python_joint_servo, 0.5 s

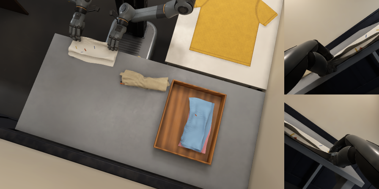R joints 28 54 -119 99 -62 -92 147, 322 -181 12, 64 5 -77, 77 -2 64, 0, tips 16 52 120, 25 65 125, 6 73 123, -14 63 120. L joints 6 34 -89 90 -76 -77 125, 328 20 14, 64 -9 -76, -77 3 -64, 1, tips 17 -38 124, 24 -57 124, 6 -54 126, -13 -50 121. Torso joints 768. Base. Camera 779 338 1165, -19 -6 -98, -28 96 0
right.servo_j([0.490, 0.935, -2.080, 1.722, -1.091, -1.611, 2.569])
right.gripper.move(0.000)
right.move_thumb(0.016, 0.052, 0.120)
right.move_index(0.025, 0.065, 0.125)
right.move_middle(0.006, 0.073, 0.123)
right.move_ring(-0.014, 0.063, 0.120)
left.servo_j([0.103, 0.586, -1.561, 1.570, -1.329, -1.337, 2.177])
left.gripper.move(0.001)
left.move_thumb(0.017, -0.038, 0.124)
left.move_index(0.024, -0.057, 0.124)
left.move_middle(0.006, -0.054, 0.126)
left.move_ring(-0.013, -0.050, 0.121)
torso.move(0.768)
base.move(0.000, 0.000, 0.000)

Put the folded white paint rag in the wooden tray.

right.servo_j([0.496, 0.951, -2.081, 1.750, -1.088, -1.607, 2.554])
right.move_thumb(0.020, 0.069, 0.112)
right.move_index(0.024, 0.049, 0.120)
right.move_middle(0.006, 0.071, 0.123)
right.move_ring(-0.014, 0.064, 0.120)
left.servo_j([0.102, 0.596, -1.557, 1.596, -1.320, -1.331, 2.163])
left.gripper.move(0.000)
left.move_thumb(0.018, -0.055, 0.119)
left.move_index(0.023, -0.051, 0.122)
left.move_middle(0.006, -0.049, 0.123)
